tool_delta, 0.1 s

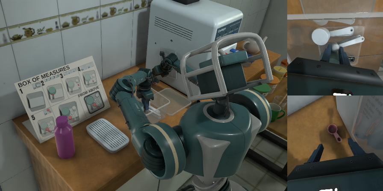R 134 875 1399, -30 83 48, 85 0 53, 80. L 69 911 1142, 9 100 3, 45 -2 -89, 25. Base. Camera 956, 4 59 80, 100 -6 0

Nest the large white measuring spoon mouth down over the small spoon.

R500500500 L500500502500500500491 B500500500
